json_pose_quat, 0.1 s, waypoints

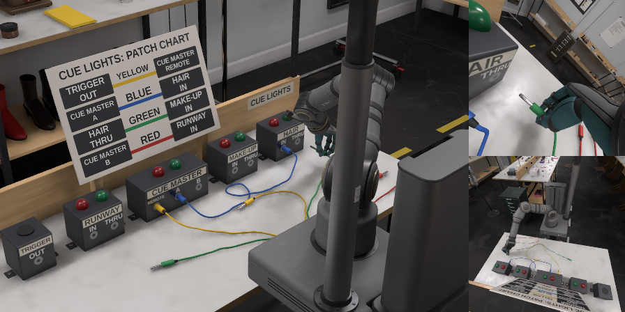R 460 -363 48, 6 3 -100, -3 -100 -3, 7, tips 13 30 104, 18 51 106, 3 48 105. Base. Camera -758 1016 1120, 65 -56 -51, -65 -76 0
{"arm": {"position": [0.460, -0.363, 0.048], "rotation": [0.016, -0.999, 0.016, -0.030], "gripper": 0.007, "thumb": [0.013, 0.030, 0.104], "index": [0.018, 0.051, 0.106], "middle": [0.003, 0.048, 0.105]}, "base": [0.000, 0.000, 0.000]}

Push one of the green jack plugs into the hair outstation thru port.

{"arm": {"position": [0.468, -0.362, 0.046], "gripper": 0.000, "thumb": [0.015, 0.046, 0.099], "index": [0.017, 0.039, 0.102], "middle": [0.003, 0.044, 0.103]}}
